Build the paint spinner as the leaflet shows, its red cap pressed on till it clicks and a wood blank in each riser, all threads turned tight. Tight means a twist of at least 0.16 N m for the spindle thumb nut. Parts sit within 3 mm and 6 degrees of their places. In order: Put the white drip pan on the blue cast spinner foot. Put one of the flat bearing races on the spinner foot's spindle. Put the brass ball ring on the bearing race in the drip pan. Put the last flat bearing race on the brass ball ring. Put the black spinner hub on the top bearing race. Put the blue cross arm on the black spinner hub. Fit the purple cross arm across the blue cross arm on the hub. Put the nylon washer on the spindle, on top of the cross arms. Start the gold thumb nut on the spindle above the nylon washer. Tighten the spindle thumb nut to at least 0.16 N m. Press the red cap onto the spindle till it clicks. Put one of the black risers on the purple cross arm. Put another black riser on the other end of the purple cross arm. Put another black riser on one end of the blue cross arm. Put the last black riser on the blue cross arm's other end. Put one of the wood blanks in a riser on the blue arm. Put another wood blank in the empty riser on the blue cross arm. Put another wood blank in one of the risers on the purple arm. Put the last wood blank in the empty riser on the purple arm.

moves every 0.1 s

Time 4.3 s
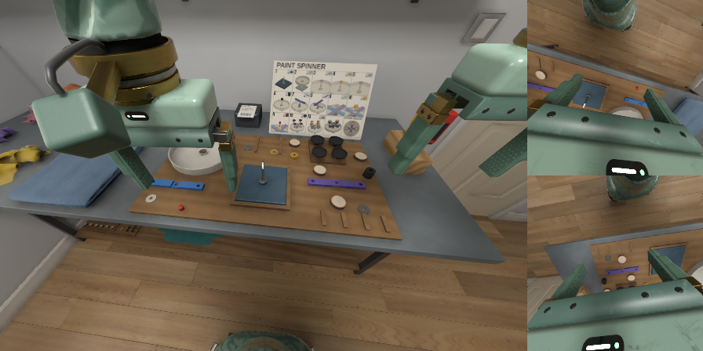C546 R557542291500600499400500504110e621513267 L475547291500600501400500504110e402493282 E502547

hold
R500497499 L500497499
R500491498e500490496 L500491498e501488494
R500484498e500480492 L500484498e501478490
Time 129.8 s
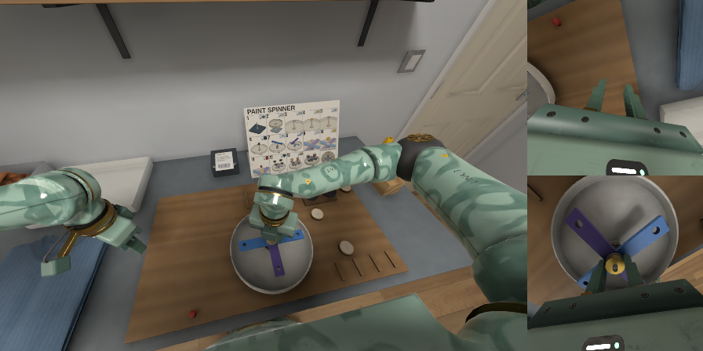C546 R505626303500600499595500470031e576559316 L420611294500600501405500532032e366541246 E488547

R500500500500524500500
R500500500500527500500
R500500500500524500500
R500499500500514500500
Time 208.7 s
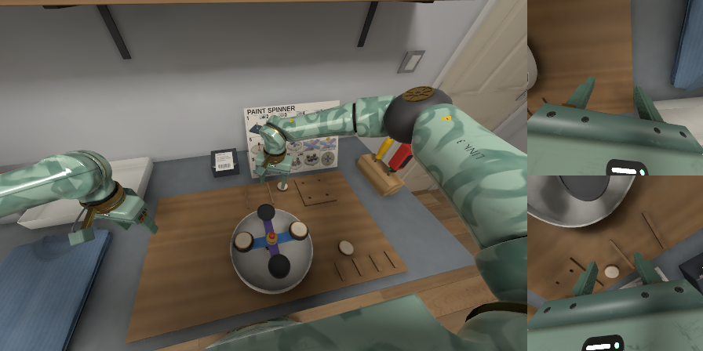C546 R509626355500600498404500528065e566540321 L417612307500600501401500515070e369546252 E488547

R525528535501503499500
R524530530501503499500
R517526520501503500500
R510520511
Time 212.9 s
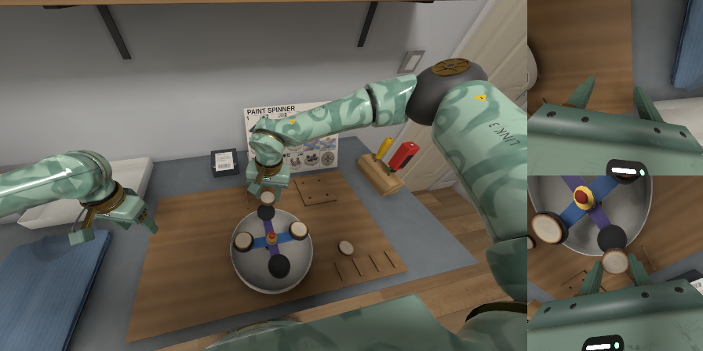C546 R503613328500600499401501517046e569529320 L417612307500600501401500515070e369546252 E488547

R496504481
R498504491500499500500
R500501497500499500500
hold
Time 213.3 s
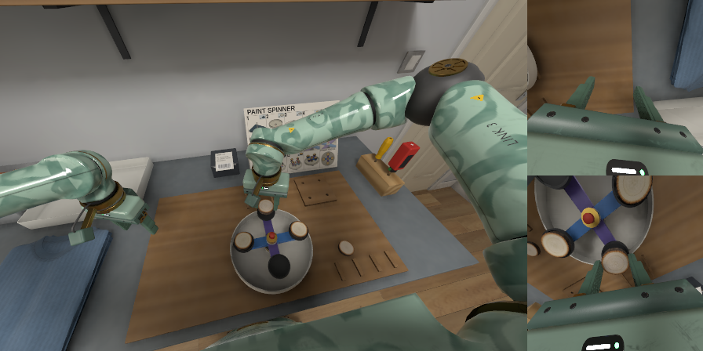C546 R502614323500600499401500516046e568529320 L417612307500600501401500515070e369546252 E488547

hold
R500506500
R500513500
R500512500
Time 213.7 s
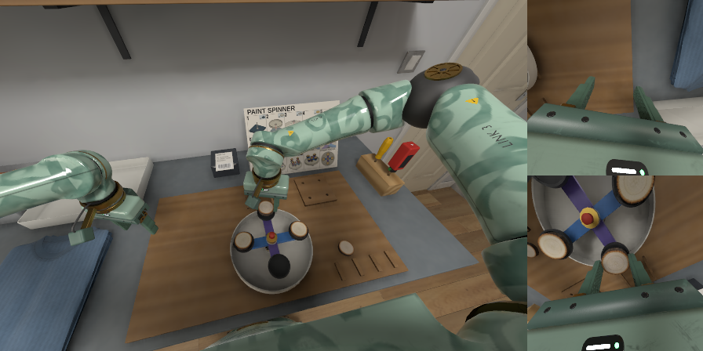C546 R501617323500600499401500516046e568531320 L417612307500600501401500515070e369546252 E488547

R500508500
R500507500
R500506500
R500503500
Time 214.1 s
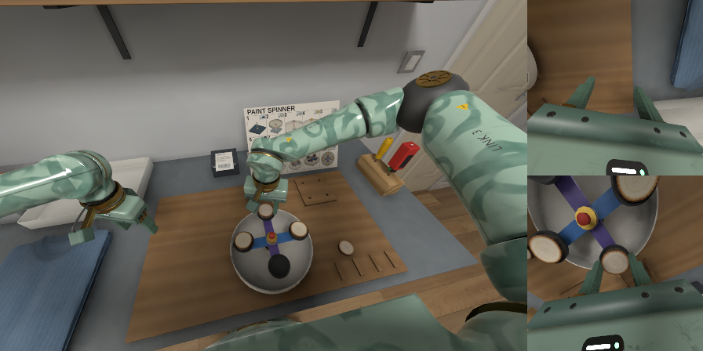C546 R501620323500600499401500516046e567533320 L417612307500600501401500515070e369546252 E488547

hold
hold
R500500499500500500516
hold
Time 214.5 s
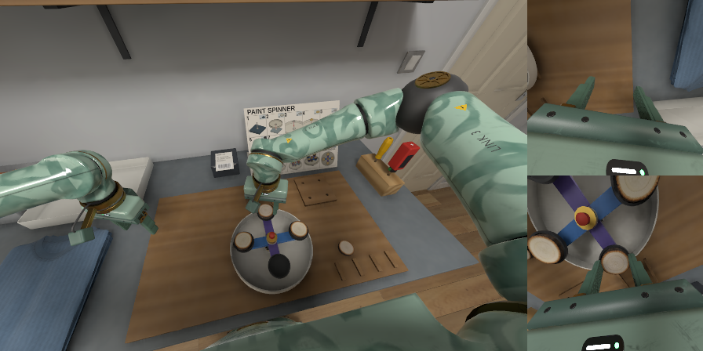C546 R501621323500600499401500516051e567533320 L417612307500600501401500515070e369546252 E488547

hold
hold
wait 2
R502490500
R505481500
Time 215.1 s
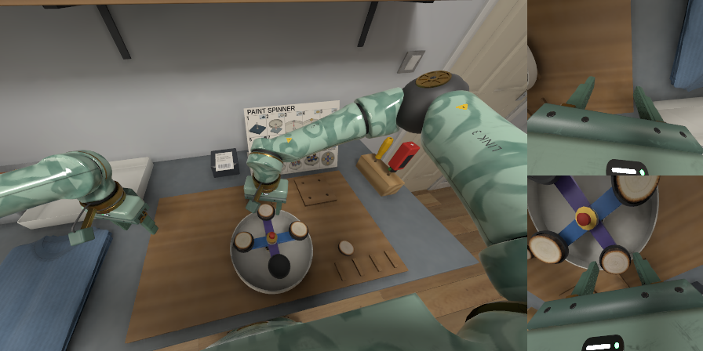C546 R501620323500600499401501516062e567532320 L417612307500600501401500515070e369546252 E488547

R515482501
R527487501500500500503
R539496500
R546505498
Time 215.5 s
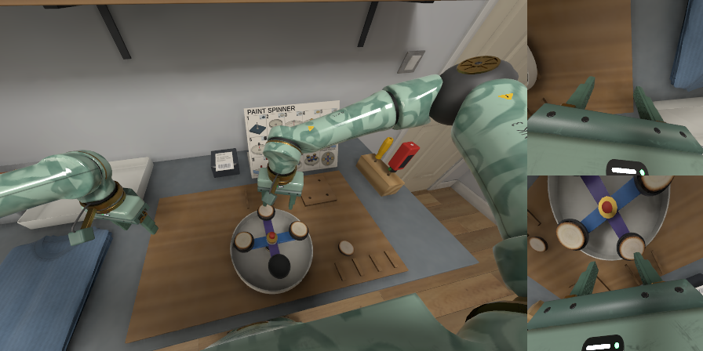C546 R513614324500600499401500516065e579528317 L417612307500600501401500515070e369546252 E488547

R547511495
R546513492
R546515488
R545517486
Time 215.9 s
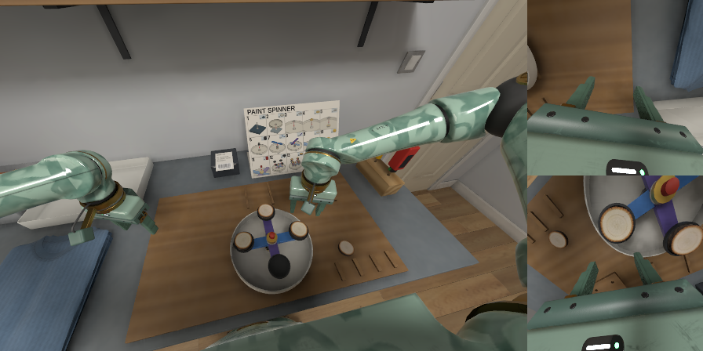C546 R534619320500600499401500516065e597530310 L417612307500600501401500515070e369546252 E488547

R543519484e540520475
R542520482e541526470
R541521480e539525466
R539521479e533519466
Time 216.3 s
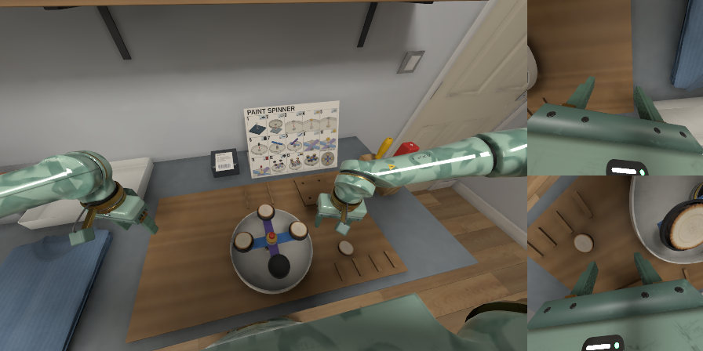C546 R552629312500600499401500516065e615540297 L417612307500600501401500515070e369546252 E488547

R536522479e528516466
R532523481
R523521486
R513516492
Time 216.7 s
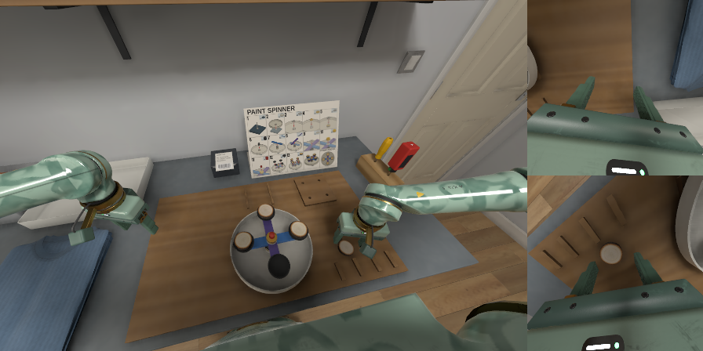C546 R566638304500600499401500515065e624545284 L417612307500600501401500515070e369546252 E488547

R506508496
hold
R500500499
hold
hold
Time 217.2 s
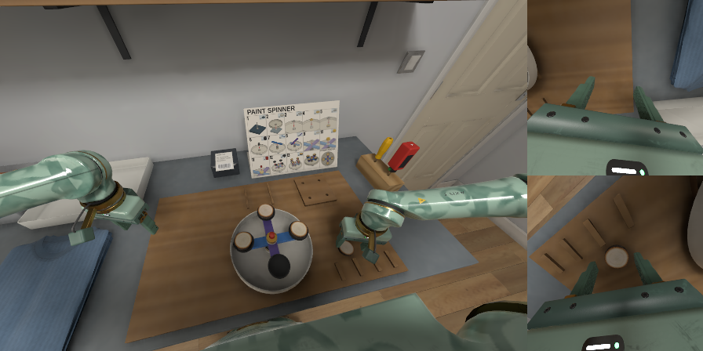C546 R568641303500600499401500516065e625546283 L417612307500600501401500515070e369546252 E488547

hold
R499508502
R498515503
R499515502
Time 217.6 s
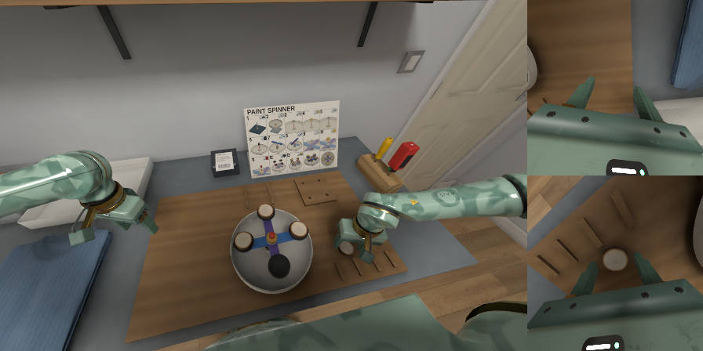C546 R567645304500600498401500515065e624547285 L417612307500600501401500515070e369546252 E488547

R500510501
R501505500
hold
hold
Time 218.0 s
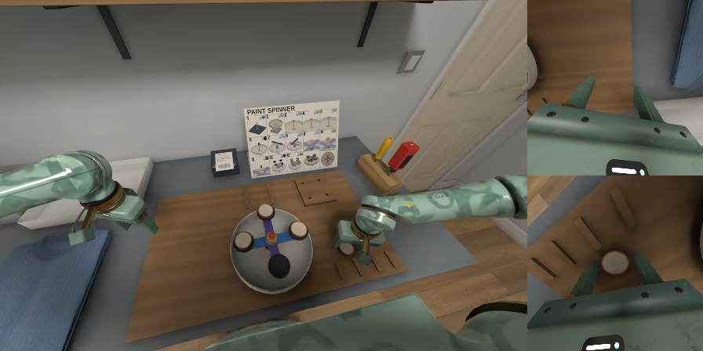C546 R567647304500600498401500516065e623548287 L417612307500600501401500515070e369546252 E488547

R500499500501501500469
hold
R500500500500500500500
hold
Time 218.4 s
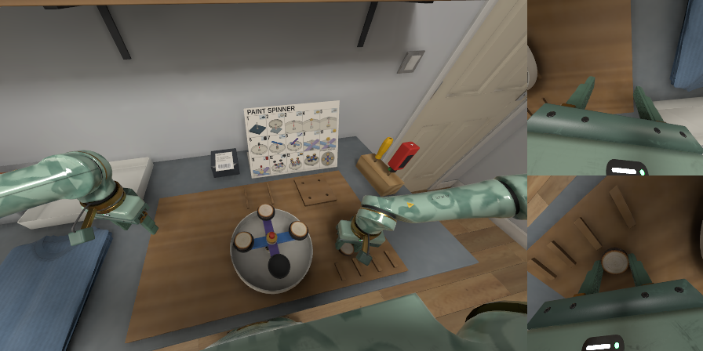C546 R567647304500600499401500516046e623548287 L417612307500600501401500515070e369546252 E488547

hold
hold
R499488500
R497476500500501500500
R492465499500503500500
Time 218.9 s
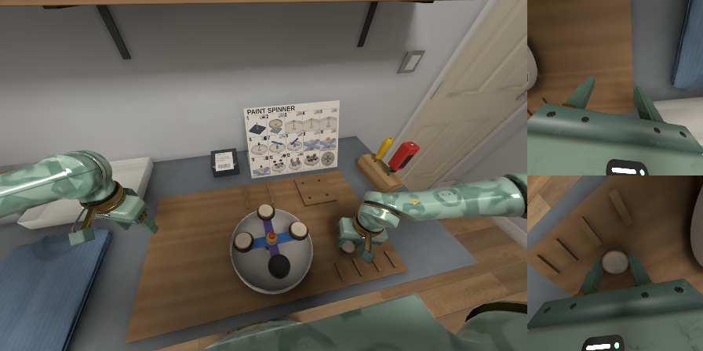C546 R567642304500600499401500517046e624547285 L417612307500600501401500515070e369546252 E488547

R485458500500506500500
R477457501500509499500
R469461500499512499500
R463467498499515500500
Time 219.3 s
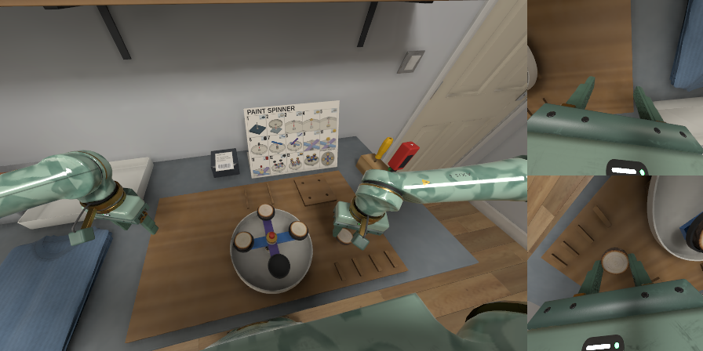C546 R557624305501600499405501530045e622542288 L417612307500600501401500515070e369546252 E488547

R460473496500517500500
R458479493500517500500
R458484489500517501500
R459488486500517501500
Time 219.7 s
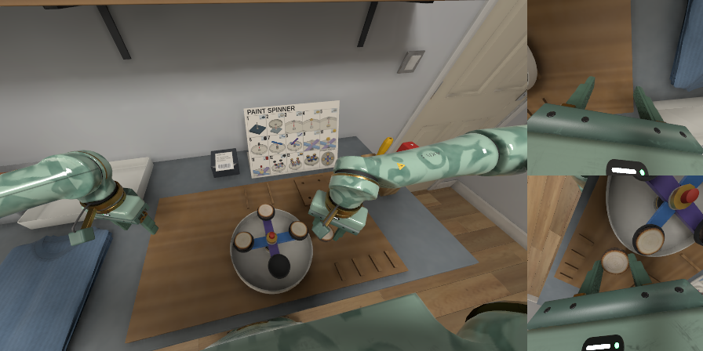C546 R539614302501600499416501554045e609540303 L417612307500600501401500515070e369546252 E488547

R460490484500517501500
R461494481500517501500
R462497478500517501500
R463500475500517500500
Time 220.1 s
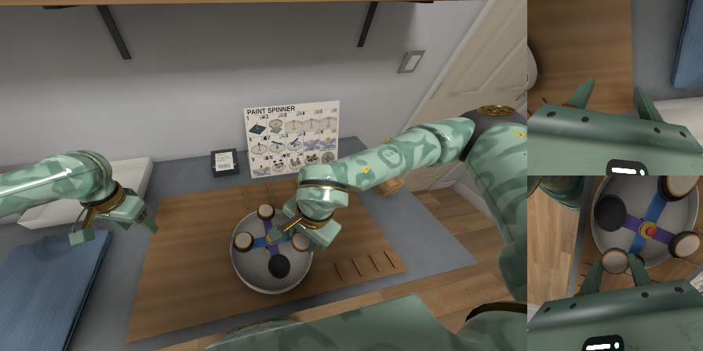C546 R523611295501600499430501572046e590544314 L417612307500600501401500515070e369546252 E488547

R466503474499516500500
R474506479500512501500
R484507485500508501500
R493504493500504501500
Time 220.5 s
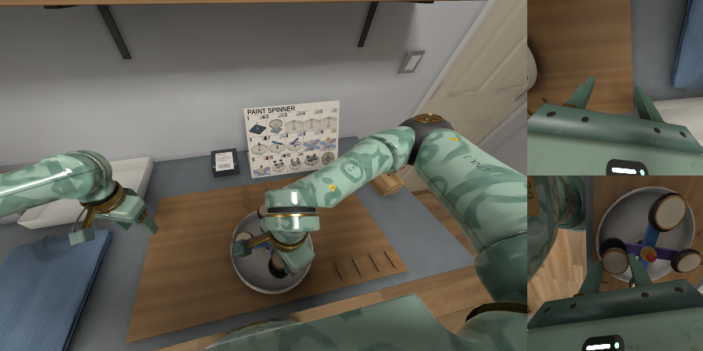C546 R509613285501600499448501585046e573550319 L417612307500600501401500515070e369546252 E488547

R498501498
hold
hold
R501506499
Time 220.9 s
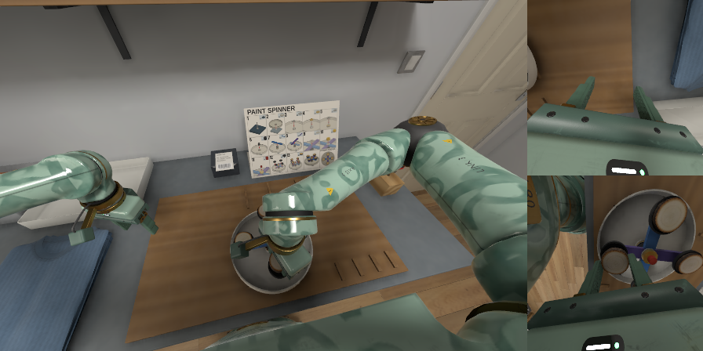C546 R509614284500600499449501586046e573551319 L417612307500600501401500515070e369546252 E488547

R502512498
R501512499
R500509500500500501500
R500507499
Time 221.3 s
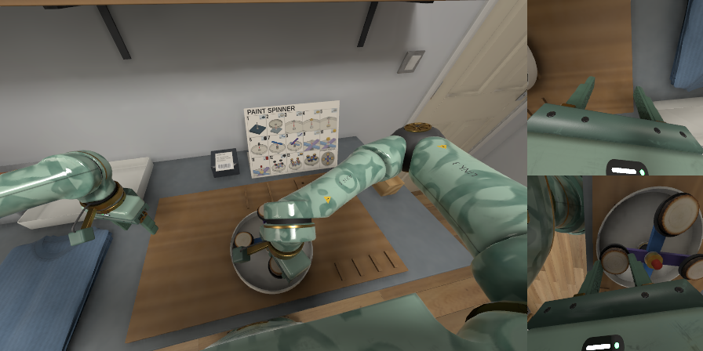C546 R509619284500600499449501586046e573554318 L417612307500600501401500515070e369546252 E488547

R501506499
hold
hold
hold
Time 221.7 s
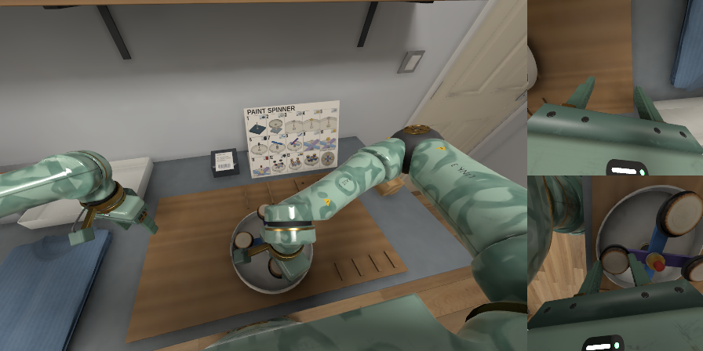C546 R509620284499600499449501586046e573555318 L417612307500600501401500515070e369546252 E488547

R500500500500500500516
hold
hold
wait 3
R502492502
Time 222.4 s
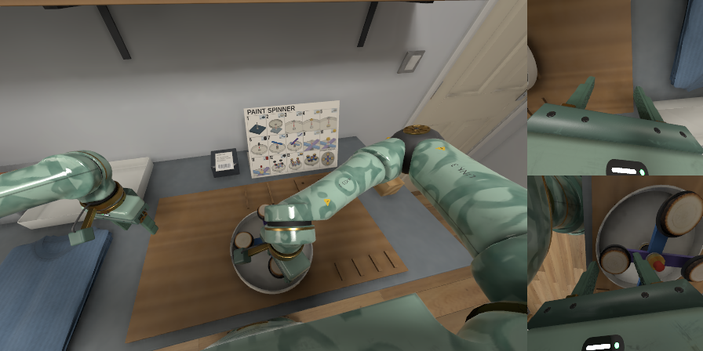C546 R509620284499600499449501586062e573555318 L417612307500600501401500515070e369546252 E488547

R506486506500499500500
R516486517500496500500
R526488527500494500500
R532491533500494500500
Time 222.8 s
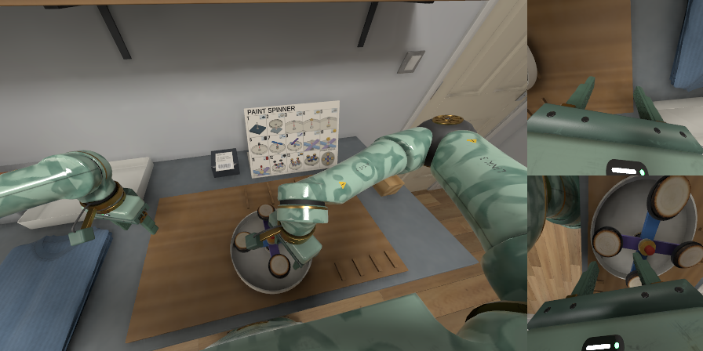C546 R516614291499600499444500583062e584548316 L417612307500600501401500515070e369546252 E488547

R536494535500493499508
R537495535500493499500
R538496534500493500500
R539497533500492500500
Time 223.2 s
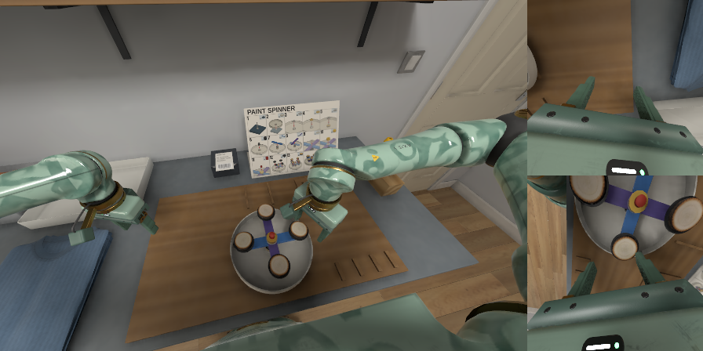C546 R532612307499600499436500577070e604542306 L417612307500600501401500515070e369546252 E488547

R541498532500492499500
R542498531501492499500
R542499529501492500500
R543500528500491500500
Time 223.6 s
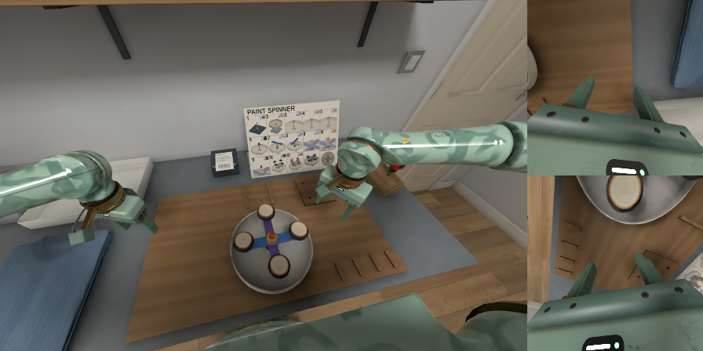C546 R551612321499600499427500568070e617539295 L417612307500600501401500515070e369546252 E488547

R544500526500491499500
R545500524500492499500
R546500523500492499500
R546501520501491499500
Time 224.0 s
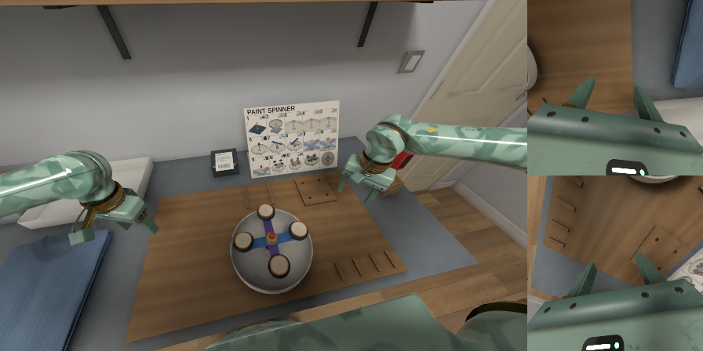C546 R571612332499600498418500558070e624539286 L417612307500600501401500515070e369546252 E488547

R544502517501492499500
R534501512500494500500
R524500508500495500500
R512500504
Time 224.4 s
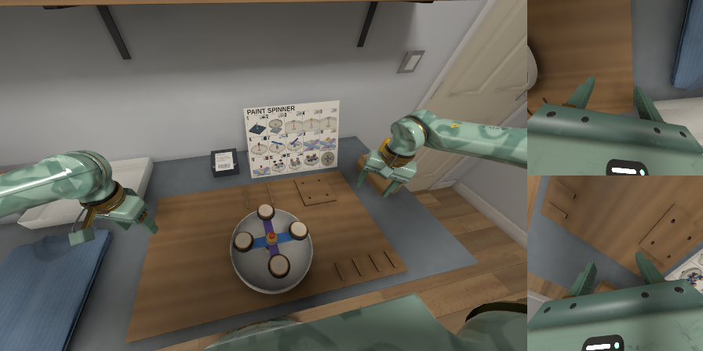C546 R587613338499600499413499549070e627539280 L417612307500600501401500515070e369546252 E488547

hold
hold
hold
hold
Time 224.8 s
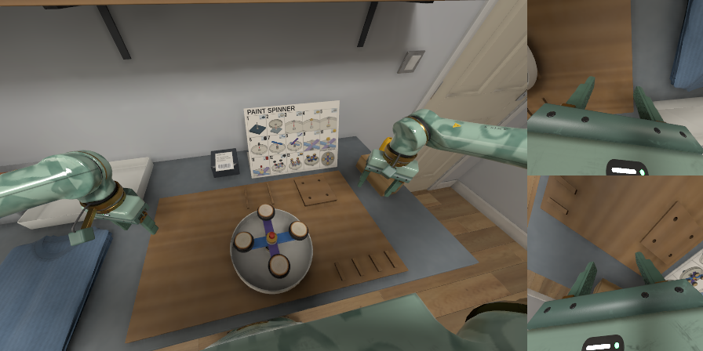C546 R587613338499600499413500549070e627539280 L417612307500600501401500515070e369546252 E488547

hold
hold
hold
hold
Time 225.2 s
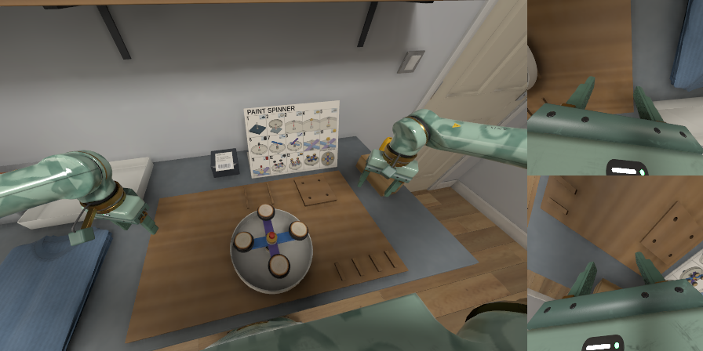C546 R587613338499600499413500549070e627539280 L417612307500600501401500515070e369546252 E488547

hold
hold
hold
hold
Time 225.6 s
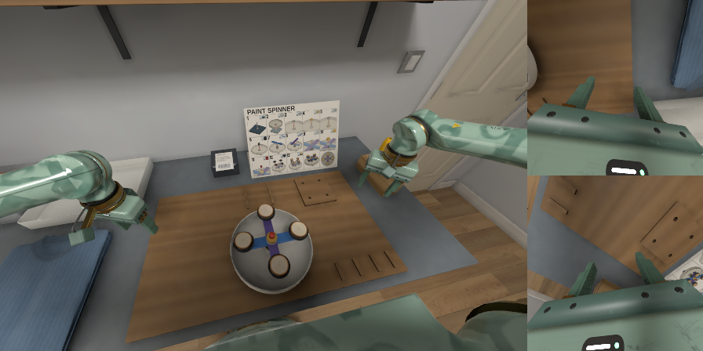C546 R587613338499600499413500549070e627539280 L417612307500600501401500515070e369546252 E488547

done
